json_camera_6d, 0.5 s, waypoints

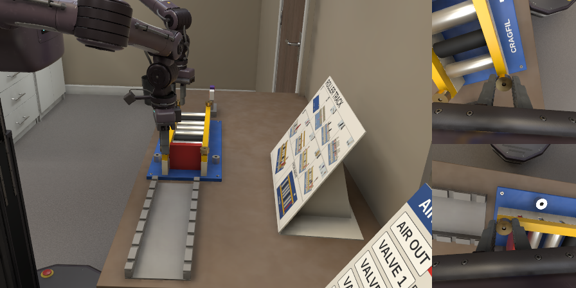R -141 9 1156, -3 91 42, -22 -41 88, 25. L -137 -155 1515, -3 91 41, -93 -18 32, 25. Base. Camera 573, 3 -91 -42
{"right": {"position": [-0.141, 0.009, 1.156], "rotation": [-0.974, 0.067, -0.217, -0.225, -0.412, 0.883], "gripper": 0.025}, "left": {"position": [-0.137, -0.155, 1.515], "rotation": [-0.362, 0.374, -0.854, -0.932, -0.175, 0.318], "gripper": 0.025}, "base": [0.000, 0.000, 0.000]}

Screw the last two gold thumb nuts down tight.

{"right": {"position": [-0.140, 0.010, 1.155], "rotation": [-0.978, 0.058, -0.201, -0.207, -0.412, 0.887], "gripper": 0.040}, "left": {"position": [-0.135, -0.155, 1.517], "rotation": [-0.386, 0.372, -0.844, -0.922, -0.188, 0.339], "gripper": 0.040}, "base": [0.000, 0.000, 0.000]}
